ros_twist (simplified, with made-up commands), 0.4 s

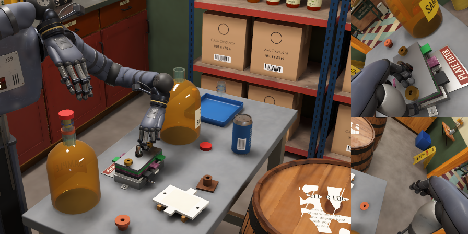R 493 34 459, 0 0 -100, 100 0 0, 96, tips 15 -12 123, 21 106 124, 4 106 125, -13 107 122, -28 104 102. L 374 371 90, 0 0 -100, -42 91 0, 36, tips 15 -21 124, 24 -72 125, 6 -72 125, -10 -40 66, -21 -39 60. Camera 1517 -562 987, -65 60 -47, 68 73 0

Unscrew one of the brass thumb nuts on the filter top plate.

right_twist: {linear: {x: 0.000, y: 0.000, z: 0.000}, angular: {x: 0.00, y: 0.00, z: 0.00}}
right_gripper: {position: 0.096}
right_thumb: {thumb_x: 0.000, thumb_y: 0.000, thumb_z: 0.000}
right_index: {index_x: 0.000, index_y: 0.000, index_z: 0.000}
right_middle: {middle_x: 0.000, middle_y: 0.000, middle_z: 0.000}
right_ring: {ring_x: 0.000, ring_y: 0.000, ring_z: 0.000}
right_little: {little_x: 0.000, little_y: 0.000, little_z: 0.000}
left_twist: {linear: {x: 0.000, y: 0.000, z: 0.000}, angular: {x: 0.00, y: 0.00, z: 0.00}}
left_gripper: {position: 0.009}
left_thumb: {thumb_x: 0.000, thumb_y: -0.020, thumb_z: -0.005}
left_index: {index_x: 0.000, index_y: 0.019, index_z: 0.000}
left_middle: {middle_x: 0.000, middle_y: 0.019, middle_z: 0.000}
left_ring: {ring_x: 0.000, ring_y: 0.000, ring_z: 0.000}
left_little: {little_x: -0.001, little_y: 0.000, little_z: -0.003}
